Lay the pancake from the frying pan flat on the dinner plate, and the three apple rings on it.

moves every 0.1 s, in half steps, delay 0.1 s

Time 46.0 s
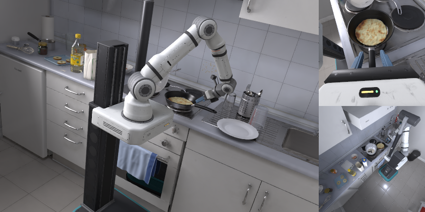C525 R589672649454571553575500566049e562557598

R500500500499500498500
hold
hold
R497514503493500495500
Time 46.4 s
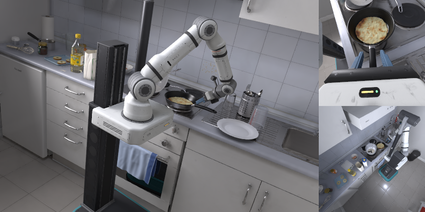C525 R589672648454572552575500566049e562556598

R495528504489498491500
R494536508489498491500
R492540509492500494500
R491534508495500497500
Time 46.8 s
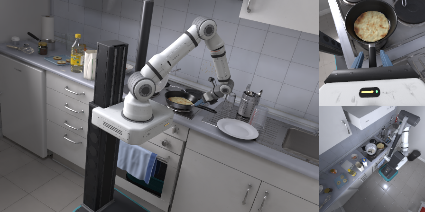C525 R588678650458578547574500567049e562558602

R492526507
R494514505
hold
hold
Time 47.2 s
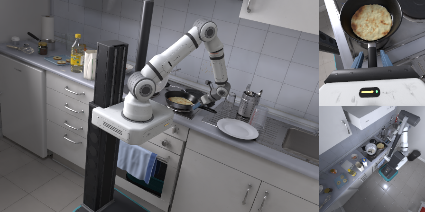C525 R586683651459579546575501567049e563560603

R502500499500500500460
R502500499500500500460
R500500500500500500460
R498498501500500500460
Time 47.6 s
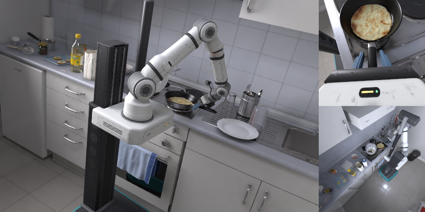C525 R586683651459579546575500567036e563560603

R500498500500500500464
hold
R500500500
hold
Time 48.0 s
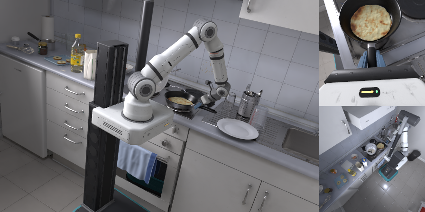C525 R586683651459579546575500566024e563560603

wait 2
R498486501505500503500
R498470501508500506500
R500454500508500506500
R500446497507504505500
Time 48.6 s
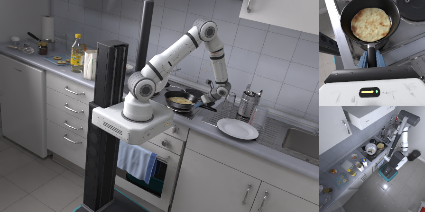C525 R586680651458577548575500566024e563559602

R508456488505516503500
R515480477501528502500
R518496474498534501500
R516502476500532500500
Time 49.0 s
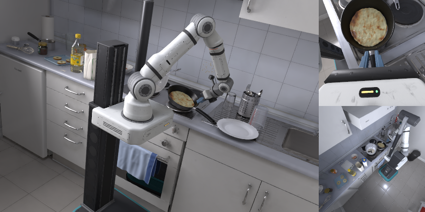C525 R588672649462575554582500558013e559553597

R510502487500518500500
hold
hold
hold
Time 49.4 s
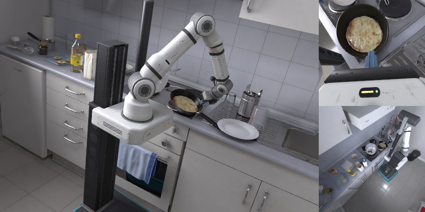C525 R590672646470575559589500545000e558552594

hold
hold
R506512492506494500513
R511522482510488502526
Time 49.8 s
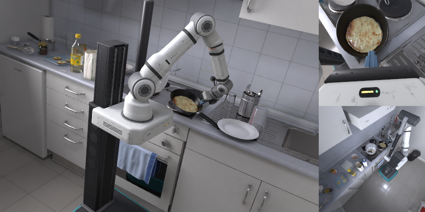C525 R590672646470575559589500545000e558552594

R516528479514486504500
R514528480514486504537
R513528478513486502500
R513528478513486502529
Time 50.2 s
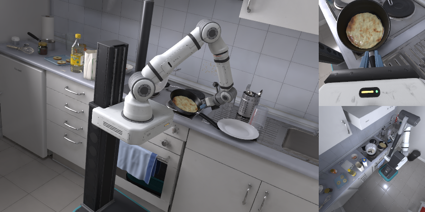C525 R593678641462569562585498553021e567559592

R513526481513486502500
R511520485510488502500
R506512492
hold
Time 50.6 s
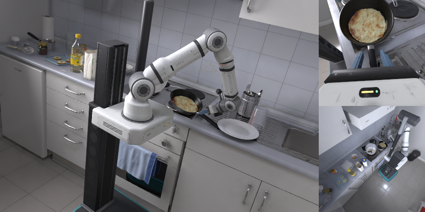C525 R596684637454562564578494562050e575568590

hold
hold
R494510505506496500500
R491520511510490502500
